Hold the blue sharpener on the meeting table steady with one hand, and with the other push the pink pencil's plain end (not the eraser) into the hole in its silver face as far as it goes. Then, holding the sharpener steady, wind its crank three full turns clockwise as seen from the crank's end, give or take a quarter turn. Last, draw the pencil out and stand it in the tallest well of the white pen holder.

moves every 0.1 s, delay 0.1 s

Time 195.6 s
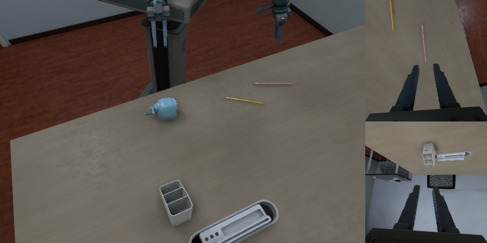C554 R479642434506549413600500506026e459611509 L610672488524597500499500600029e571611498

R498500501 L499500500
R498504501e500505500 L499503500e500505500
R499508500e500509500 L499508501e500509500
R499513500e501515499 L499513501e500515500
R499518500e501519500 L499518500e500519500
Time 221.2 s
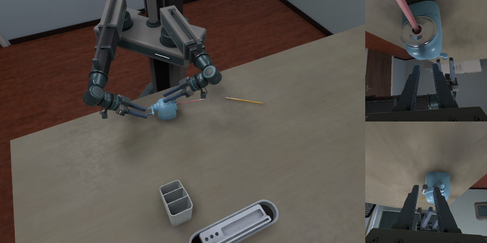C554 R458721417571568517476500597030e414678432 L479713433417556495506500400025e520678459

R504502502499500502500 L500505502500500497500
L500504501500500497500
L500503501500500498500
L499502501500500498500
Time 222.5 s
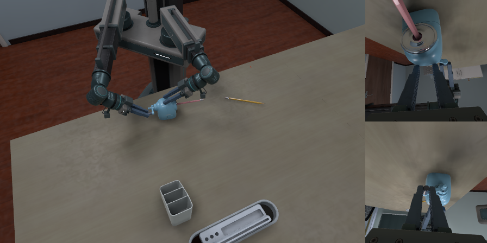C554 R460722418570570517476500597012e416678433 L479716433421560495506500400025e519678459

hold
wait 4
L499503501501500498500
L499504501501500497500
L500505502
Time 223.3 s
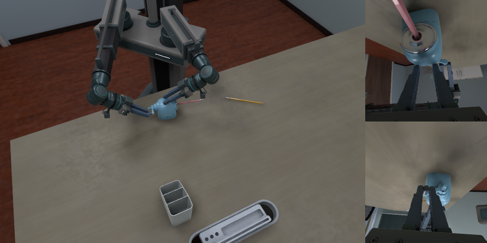C554 R460721418570570517476501597012e416678433 L479716433421561494506499400026e518678459

hold
hold
hold
R500509499499500506500
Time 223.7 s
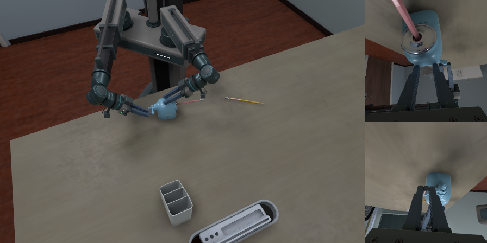C554 R460721418570570517476501597012e416678433 L479716433421561494507499400026e519678460

R499518498497500512500
R498523502496500516500
R497524506496500518500
R495522511496500518500
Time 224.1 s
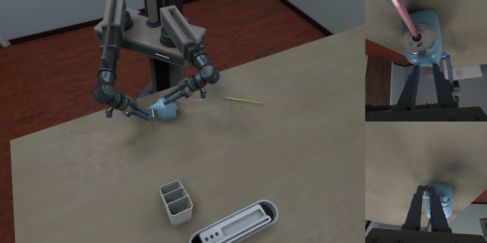C554 R459730418554583512477501597012e424678436 L480716433421561494507499400027e519678460

R494519515496499518500
R492515521496499517500
R492510524497499513500
R491503526499499506500
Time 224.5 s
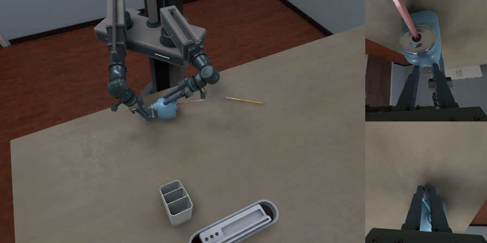C554 R457737426534594507478501598012e432678447 L479716433421560494507499400026e519678460

R492497526501498499500
R492491525503498491500
R493485521504498485500
R494481515505499482500
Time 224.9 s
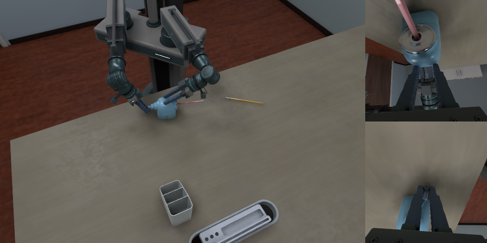C554 R455734436544589511476500597012e425678455 L479716432421561494507500400027e519678459

R496477510505501482500
R498475505504501482500
R499474501504500482500
R501474495504500484500
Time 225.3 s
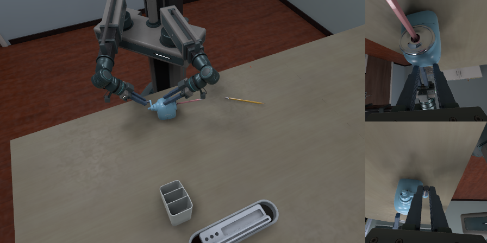C554 R454724439566573516476500597012e413678455 L479716432421561494507499400027e519678459

R502475490504500485500
R504478484503500487500
R505482479502500490500
R507488476501501494500
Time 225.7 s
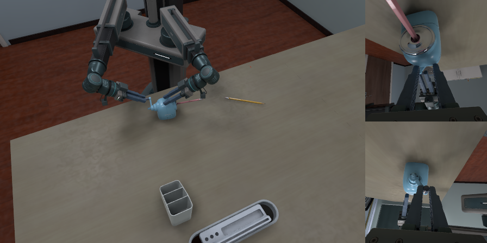C554 R456715434578559520476500597012e408678446 L479716432421561494507499400027e519678459

R507495474
R507502473499501502500
R507510474498501505500
R506517479497501510500
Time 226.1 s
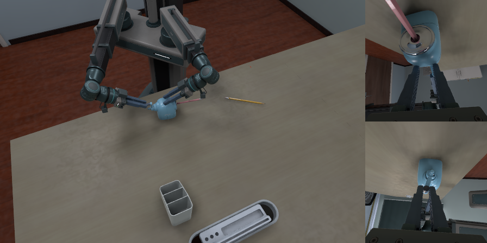C554 R458715422578559519476500597012e410678436 L479716432421561494507499400027e519678459

R504521485497500513500
R502524491497500515500
R501525496496500517500
R499525502496500518500
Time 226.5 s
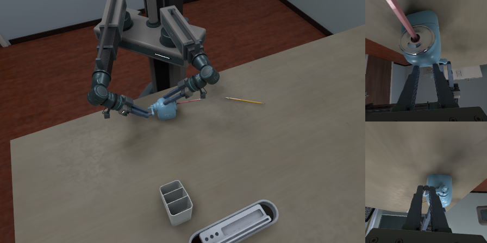C554 R459725417564575515477501597012e419678433 L479716433421561494507499400027e519678459

R497523507496500519500
R496521512495500519500
R495518516495500518500
R493513520497500515500
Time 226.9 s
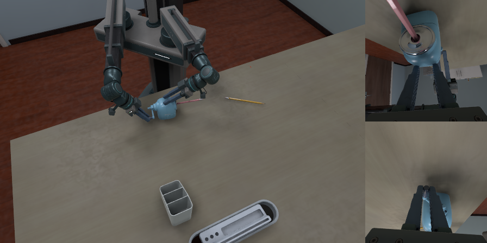C554 R458735421542590509477501597012e429678441 L479716433421561494507499400026e519678459

R492508524498499512500
R492503526499499505500
R493497527501499498500
R493490525503498490500 L499504500
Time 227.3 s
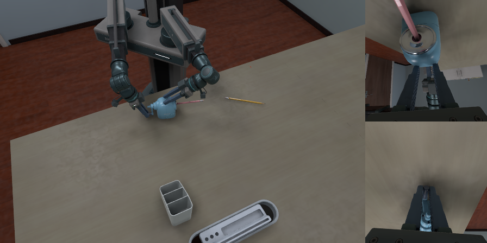C554 R456737431534594507478501598012e431678452 L479716433420560495506500400027e519678459

R494484521504498484500
R495481515504500483500
R498478510504501483500
R499475506505500482500
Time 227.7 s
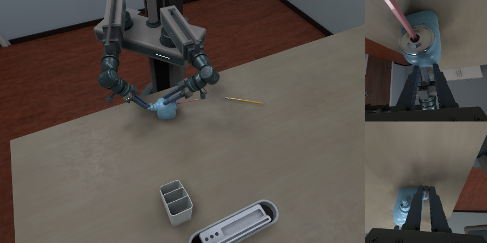C554 R454729439556582513476501597012e418678456 L479716432421561495507500400027e519678459

R501473501505500482500
R502474495504500483500
R504475490503500485500
R505479484502500488500
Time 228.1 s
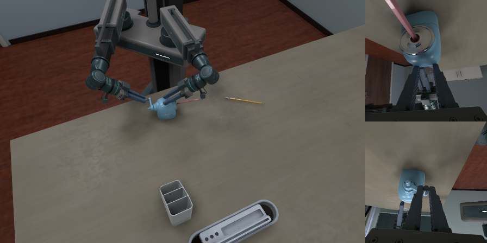C554 R455719437574565518476500597012e409678451 L479716432421561494507500400027e519678459

R506483480502500491500
R507489476501501494500
R508496474
R508503475499501502500
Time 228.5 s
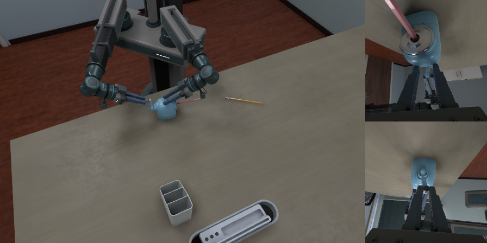C554 R457713428580557519476501597012e408678441 L479716433421561494507500400027e518678459

R507510476499500506500
R506517480498500510500
R504522485497500513500
R503525491496500515500
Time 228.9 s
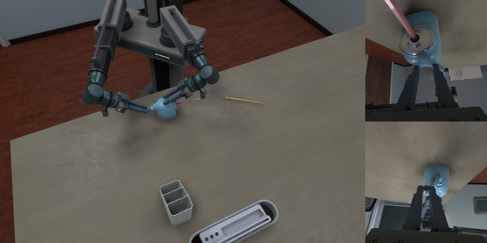C554 R459720418573566517476500597012e414678433 L479716433421561495507500400026e519678459

R501526496496500517500
R499526502496500518500
R497524507495500519500
R496522512495500519500
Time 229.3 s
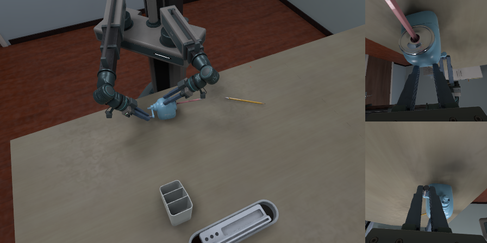C554 R459730418553584512477501597012e424678436 L479716433421561495507500400026e519678459

R495519517496500518500
R493514521497500515500
R492509525498500512500
R493503527499499505500
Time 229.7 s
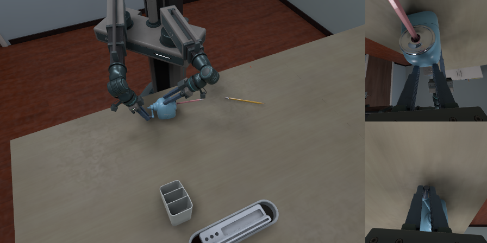C554 R457737426534594507478500598012e432678447 L479716433421561495506500400026e519678459

R493497526501498498500
R493491525503498490500
R493482520504499484500
R495478514504501482500
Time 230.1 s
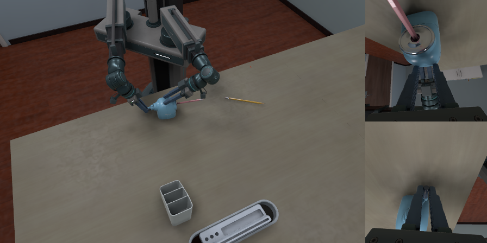C554 R454733436545589511476500597012e424678455 L479716432421561495507500400026e519678459

R498476510504501483500
R499475505504500483500
R500473501504500483500
R502473496504500485500
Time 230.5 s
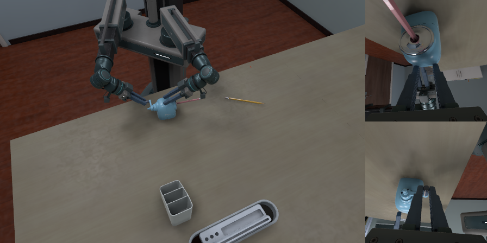C554 R454723439567572516477500597012e412678454 L479716432421561495507500400026e519678459

R503475491503500487500
R505478485502500489500
R506483481502500492500
R507488477501500495500
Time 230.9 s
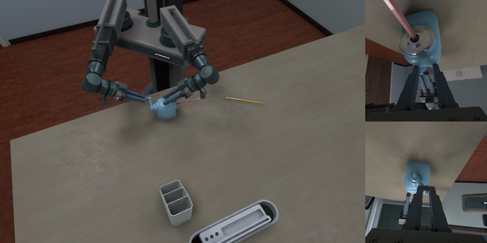C554 R455715433579559519476500597012e408678446 L479716433421561494507500400027e519678459

R507494476
R507502476499500503500
R507508477499500506500
R505515480498500510500
